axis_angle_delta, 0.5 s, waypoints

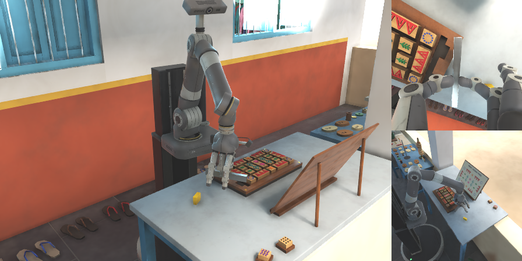R 524 -90 969, 1 0 -100, 57 -82 0, 7, tips 0 -18 159, 30 100 174, 0 13 160, -30 109 169. Base. Camera 1573 -843 1652, -80 47 -36, 51 86 -2

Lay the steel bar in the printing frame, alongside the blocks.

position: -1.2 2.1 0.0; rotation: 0.00 0.01 1.00 49.5; gripper: 0.0; thumb: 0.0 1.0 -0.6; index: 0.0 -0.5 0.3; middle: 0.0 -1.5 -0.8; ring: 0.0 -0.9 0.6
base: 0.0 0.0 0.0
